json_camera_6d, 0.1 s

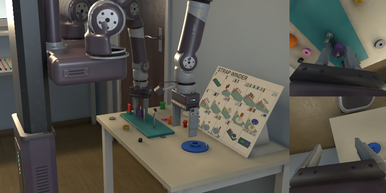R 129 102 1280, 0 96 28, -42 -26 87, 94. L -19 71 1869, 0 96 27, -94 -9 33, 40. Base. Camera 629, 0 -96 -28
{"right": {"position": [0.129, 0.102, 1.280], "rotation": [-0.908, 0.119, -0.403, -0.420, -0.256, 0.871], "gripper": 0.094}, "left": {"position": [-0.019, 0.071, 1.869], "rotation": [-0.345, 0.256, -0.903, -0.939, -0.092, 0.333], "gripper": 0.040}, "base": [0.000, 0.000, 0.000]}

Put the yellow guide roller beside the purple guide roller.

{"right": {"position": [0.129, 0.102, 1.280], "rotation": [-0.908, 0.118, -0.403, -0.420, -0.256, 0.871], "gripper": 0.094}, "left": {"position": [-0.019, 0.056, 1.864], "rotation": [-0.345, 0.256, -0.903, -0.939, -0.092, 0.333], "gripper": 0.040}, "base": [0.000, 0.000, 0.000]}
